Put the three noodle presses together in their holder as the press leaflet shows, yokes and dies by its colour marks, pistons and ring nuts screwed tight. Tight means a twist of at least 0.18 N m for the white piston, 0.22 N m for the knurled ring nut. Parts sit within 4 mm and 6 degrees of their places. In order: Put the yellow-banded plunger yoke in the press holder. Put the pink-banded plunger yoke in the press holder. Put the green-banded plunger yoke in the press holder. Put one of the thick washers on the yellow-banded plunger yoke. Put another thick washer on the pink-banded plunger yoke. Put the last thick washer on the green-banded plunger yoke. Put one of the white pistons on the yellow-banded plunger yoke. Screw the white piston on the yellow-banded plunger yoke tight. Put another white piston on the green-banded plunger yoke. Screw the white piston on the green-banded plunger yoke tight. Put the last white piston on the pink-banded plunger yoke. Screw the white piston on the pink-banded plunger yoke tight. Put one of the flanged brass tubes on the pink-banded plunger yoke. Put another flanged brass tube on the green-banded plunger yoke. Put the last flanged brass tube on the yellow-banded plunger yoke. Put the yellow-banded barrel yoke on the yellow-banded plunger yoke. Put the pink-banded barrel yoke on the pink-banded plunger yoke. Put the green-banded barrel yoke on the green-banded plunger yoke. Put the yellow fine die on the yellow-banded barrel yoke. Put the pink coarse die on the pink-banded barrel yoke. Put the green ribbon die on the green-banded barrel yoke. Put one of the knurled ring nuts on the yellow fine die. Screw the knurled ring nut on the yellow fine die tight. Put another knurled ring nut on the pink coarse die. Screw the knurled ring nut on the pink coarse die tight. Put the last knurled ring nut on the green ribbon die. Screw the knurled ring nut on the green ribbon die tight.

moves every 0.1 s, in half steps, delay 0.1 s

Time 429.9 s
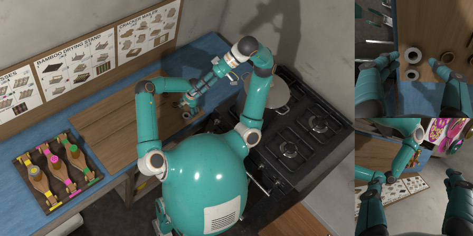C556 R561741441439575473473448419126t500425646i512574647m488574647e636753489 L571880510500600499433501574060t500539646i512463647m488462647e511797475

hold
L503524503
L506546507
L507550505
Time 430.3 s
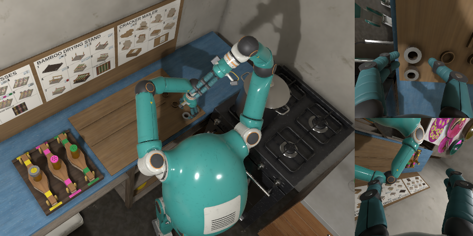C556 R561741441439575473473448419126t500425646i512574647m488574647e636753489 L572882511500600500433500574060t500539646i512463647m488462647e512798475

L504542502
L500526500
L500508500
hold
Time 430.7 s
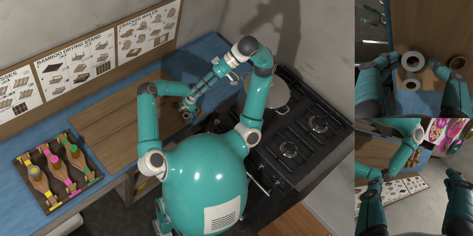C556 R561741441439575473473448419126t500425646i512574647m488574647e636753489 L573891511500600500433500574060t500539646i512463647m488462647e514803477

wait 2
Lt500496500i500504500m500504500
Lt500495500i500505500m500505500
Lt500495500i500505500m500505500
Lt500495500i500505500m500505500
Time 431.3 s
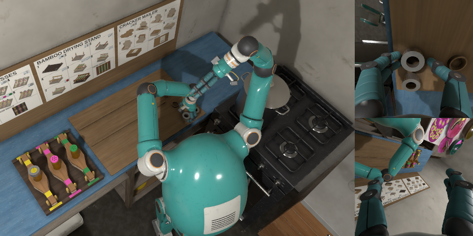C556 R561741441439575473473448419126t500425646i512574647m488574647e636753489 L573891511500600500433500574053t500536646i512466647m488465647e514803477

Lt500495500i500505500m500505500
Lt500495500i500505500m500505500
Lt500495500i500505500m500505500
Lt500499500i500501500m500501500
Lt500493498i500505499m500505499
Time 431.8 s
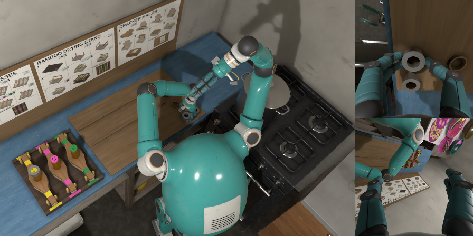C556 R561741441439575473473448419126t500425646i512574647m488574647e636753489 L573891511500600500433500574043t500531646i512471647m488471647e514803477

Lt500486496i500510497m500510497
L498496499t500481494i500514496m500514496
L492478494500496500500i500514496
L481458488500492500500i500514497m500514497
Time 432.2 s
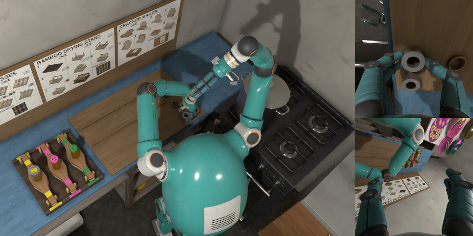C556 R561741441439574473473448419126t500425646i512574647m488574647e636753489 L572890511500600500432500574040t500529645i512472646m488472646e514803477

L453458472500478500500
L428470455500466500500
L416478448500462500500
L414478447498460499500e425458451
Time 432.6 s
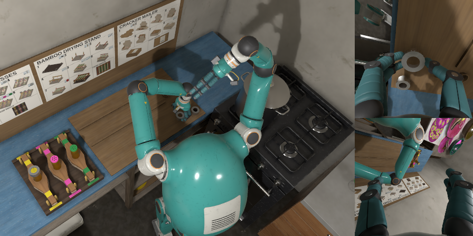C556 R561741441439574473473448419126t500425646i512574647m488574647e636753489 L560882504500600501420499560040t500529645i512472647m488472646e503795472

L414480447497460501500e429460447
L416480448497460501500e429468442
L412480446500458500500e428470433
L414480447500460500500
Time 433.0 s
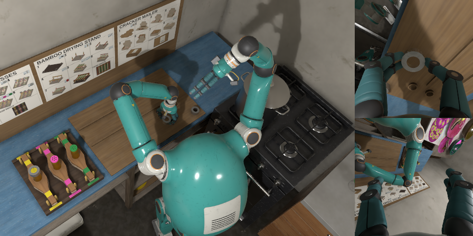C556 R561741441439574473473448419126t500425646i512574647m488574647e636753489 L541878492500600500405500532040t500529645i512472647m488472646e486786460

L416480448497460501500
L415480445497460501500
L416478448499460502500
L414480447499460502500
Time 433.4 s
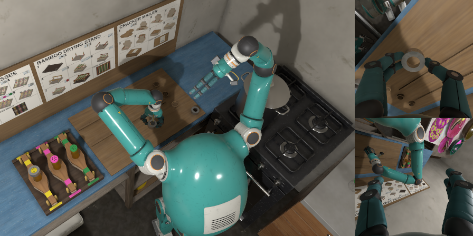C556 R561741441439574473473448419126t500425646i512574647m488574647e636753489 L522873480501600500400501501040t500529645i512472647m488472646e470782442

L416480448499460502500
L414480447499460502500e454510392
L416480448500460500500e458522387
L416480448498460499500e459544385
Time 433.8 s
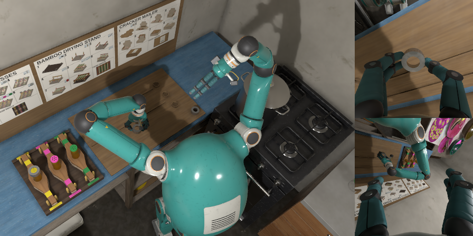C556 R561741441439574473473448419126t500425646i512574647m488574647e636753489 L503869468500600501404500470040t500529645i512472647m488472646e458783419

L414478447497460501500
L414480447499460502500
L416480448499462502500
L414480447499460502500
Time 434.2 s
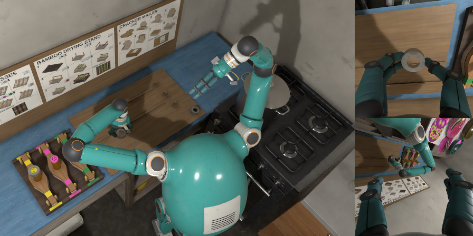C556 R561741441439574473473448419126t500425646i512574647m488574647e636753489 L484865456501600501418501443040t500529645i512472647m488472646e450794393

L413480449499460502500
L413478449499460502500
L413478449497460501500
L413480449497460501500
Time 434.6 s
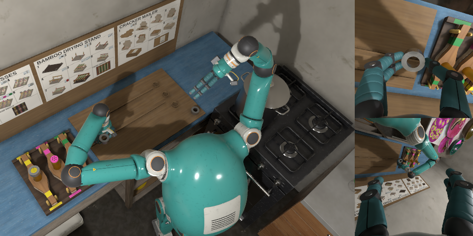C556 R561741441439574473473448419126t500425646i512574647m488574647e636753489 L464860444501600501440501420040t500529645i512472647m488472646e451806373

L413480449499460502500
L411480448499460502500e519510458
L411478448499460502500
L413480449499460502500e516496472
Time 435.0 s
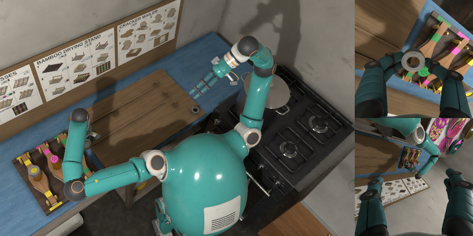C556 R561741441439574473473448419126t500425646i512574647m488574647e636753489 L445856432501600500467501406040t500529645i512472647m488472646e455812361

L413480449499460502500e516482478
L414480447499460502500e515472485
L416480448499460502500
L421484454499464502500
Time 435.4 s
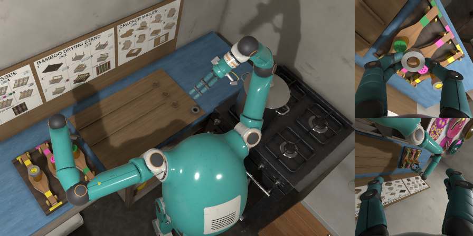C556 R561741441439574473473448419126t500425646i512574647m488574647e636753489 L426852420501600500497501400040t500529645i512472647m488472646e459809356

L441498465499472502500
L462510478499482502500
L481510488499492502500
L494504498499498502500
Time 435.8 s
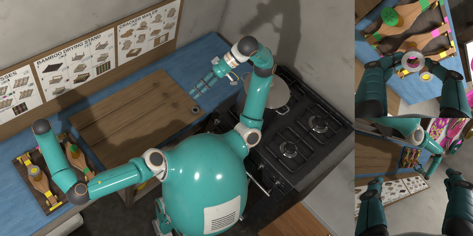C556 R561741441439574473473448419126t500425646i512574647m488574647e636753489 L414852413500600500516500401040t500529645i512472647m488472646e459807356

hold
hold
L501512503501500498500
L500524504
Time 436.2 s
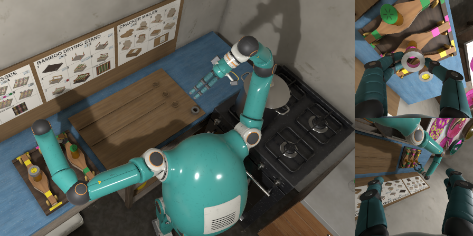C556 R561741441439575473473448419126t500425646i512574647m488574647e636753489 L414852413500600500516500401040t500529645i512472647m488472646e459807356

L498528506503500499500
L498526504503500499500
L499524502
L500522500e499508497
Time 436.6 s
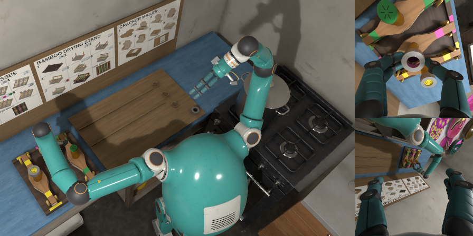C556 R561741441439575473473448419126t500425646i512574647m488574647e636753489 L414858414501600501516501401040t500529645i512472647m488472646e459807356

L500522500
L500520500
L500514500
hold
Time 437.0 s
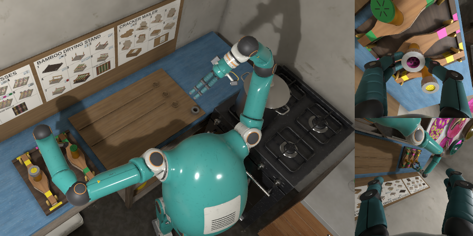C556 R561741441439575473473448419126t500425646i512574647m488574647e636753489 L414862415501600502516502401040t500529645i512472647m488472646e459808356

hold
hold
L500508500501536498500t500477492i500519494m500518495
L500512500501572498500t500476492i500520494m500519495
L502510501500596500500e496506505
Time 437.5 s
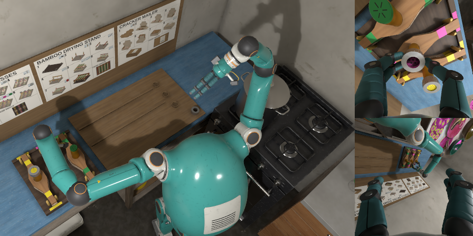C556 R561741441439574473473448419126t500425646i512574647m488574647e636753489 L414862415501600502506502400040t500528645i512472646m488472646e459808356

L502510501498612499500e497510503
L503510499498618499500e497506503
L503510499499620497500e499500502
L503510499499620497500e499500502
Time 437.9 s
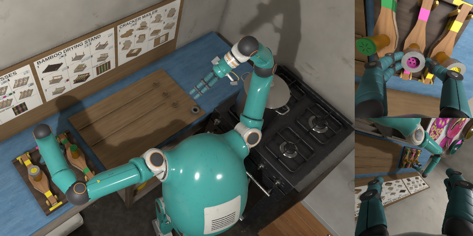C556 R561741441439574473473448419126t500425646i512574647m488574647e636753489 L414863415502600500433501426039t500528645i512472646m488472646e459809356

L503510499499618497500e500504500
L503510499499618497500e501504498
L501510498498620499500e502506496
L502510496498618499500e502506496
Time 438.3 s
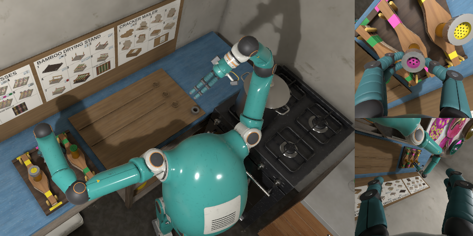C556 R561741441439574473473448419126t500425646i512574647m488574647e636753489 L414863415501600499400501506039t500529645i512473646m488472646e458809357

L503510497499620497500e502504496
L502510496499620497500e502504496
L502510496499620497500e502504494
L502510496498618499500e502506494
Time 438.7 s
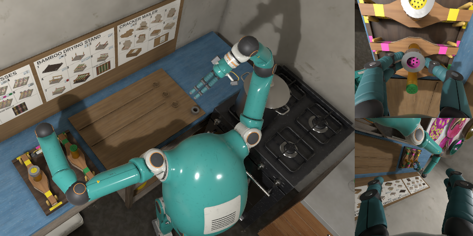C556 R561741441439574473473448419126t500425646i512574647m488574647e636753488 L414863415499600498443501582039t500529645i512472646m488472646e458810357

L502510496498618499500e502508494
L502510496499618497500e502506496
L500510496499618497500e502506494
L500510496500618500500e502508494
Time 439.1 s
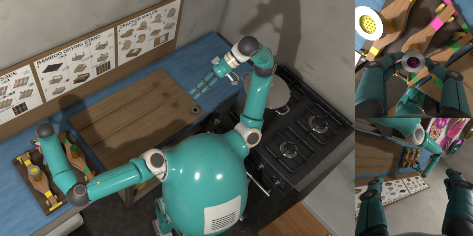C556 R561741441439574473473448419126t500425646i512574647m488574647e636753489 L414863415498600499529501596039t500528645i512472646m488472646e459811356

L500510496500620500500e502508494
L498510495498618499500e502504496
L498510495498620499500e501502498
L497510497498620499500e501504498
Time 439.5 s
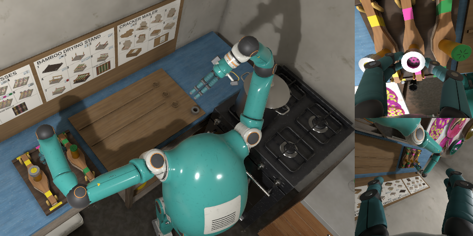C556 R561741441439574473473448419126t500425646i512574647m488574647e636753489 L414863415497600502592502538039t500529645i512472646m488472646e459812355

L497510497498618499500e500504500
L497510497499614497500e500504500
L496508498501602498500e500502500
L496508498500562500500e500502500
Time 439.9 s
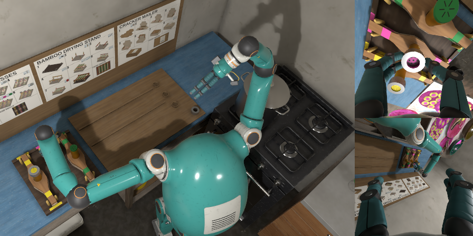C556 R561741441439574473473448419126t500425646i512574647m488574647e636753489 L414863415499600502588502453039t500528645i512472646m488472646e459813355

hold
hold
hold
L498502499t500487497i500510498m500510498
L498498499t500499500i500501500m500501500
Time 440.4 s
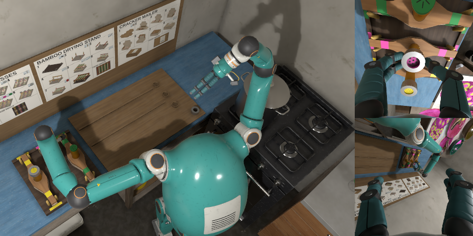C556 R561741441439574473473448419126t500425646i512574647m488574647e636753489 L414863415500600503572502431039t500529645i512472646m488472646e459813355

L498498499t500501500i500499500m500499500
L500498500500496500500t500502500i500497500m500497500
L500498500500482500500t500503500i500496500m500496500
L500500500500462500500
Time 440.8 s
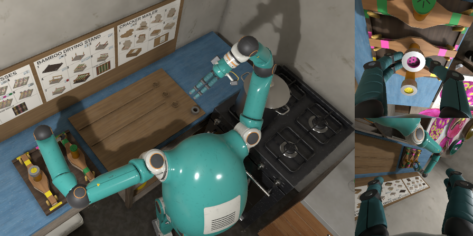C556 R561741441439575473473448419126t500425646i512574647m488574647e636753488 L414863415500600502573502432044t500531645i512470647m488470647e459813355

L500500500500428500500e500500500
L500500500500398500500t500502500i500498500
L500500500500384500500m500499500e501498498
L502500501500382500500m500499500
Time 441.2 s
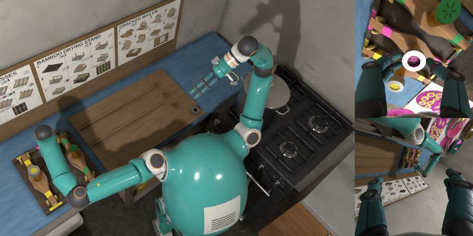C556 R561741441439575473473448419126t500425646i512574647m488574647e636753488 L414863415499600502597502477049t500534645i512467647m488467647e459812355

L502500501500384500500e499496502
L500502500499382502500
L500500500499382502500e499498502
L500500500500384500500
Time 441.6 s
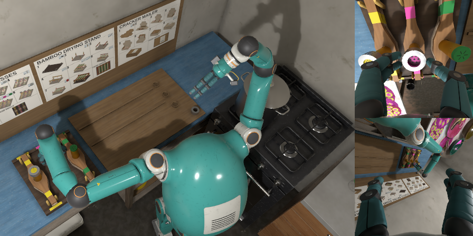C556 R561741441439575473473448419126t500425646i512574647m488574647e636753489 L414863415497600500579502562051t500535645i512467647m488467646e459811355

L500500500500382500500e498496504
L500502500500380500500
L500500500500382500500e498498504
L500500500500382500500
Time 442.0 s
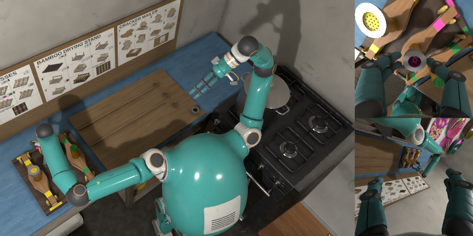C556 R561741441439574473473448419126t500425646i512574647m488574647e636753489 L414863415498600499501501600051t500535645i512467647m488467646e459810356

L500500500499384502500e499496502
L500500500499382502500
L499500502500382500500e498498504
L499500502500384500500
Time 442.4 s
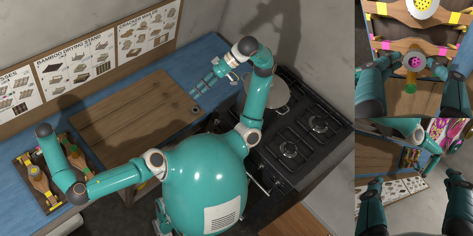C556 R561741441439575473473449419126t500425646i512574647m488574647e636753489 L414862414500600498422501563051t500535645i512467647m488467646e459809357

L500500500500384500500e499498502
L500500500500382500500
L500502500500382500500e501500498
L500502500498382499500
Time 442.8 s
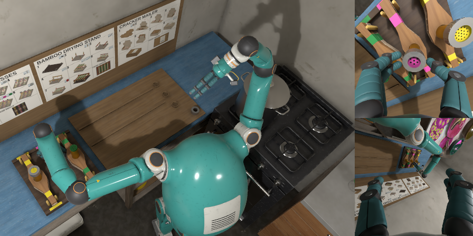C556 R561741441439575473473448419126t500425646i512574647m488574647e636753488 L414862415502600499402501479051t500535645i512467647m488467646e458808357

L500500500500382500500e501498498
L500500500500382500500
L498500499500390500500e504498495
L498500499500406500500
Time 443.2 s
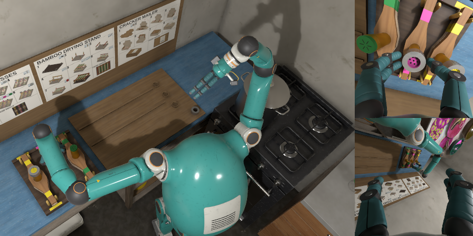C556 R561741441439575473473448419126t500425646i512574647m488574647e636753489 L414863415502600501456502410051t500535645i512467647m488467646e459808356

L500500500500444500500
hold
L500500500500498500500
hold
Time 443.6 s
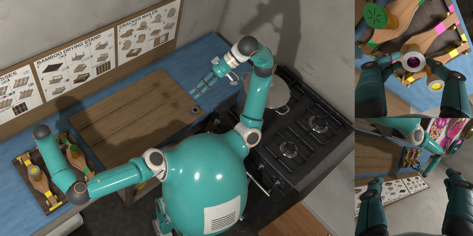C556 R561741441439574473473448419126t500425646i512574647m488574647e636753489 L414863415502600502499502400051t500535645i512467647m488467646e459807356

Lt500496500i500504500m500504500
Lt500495500i500505500m500505500
Lt500495500i500505500m500505500
Lt500495500i500505500m500505500
Lt500499500i500501500m500501500
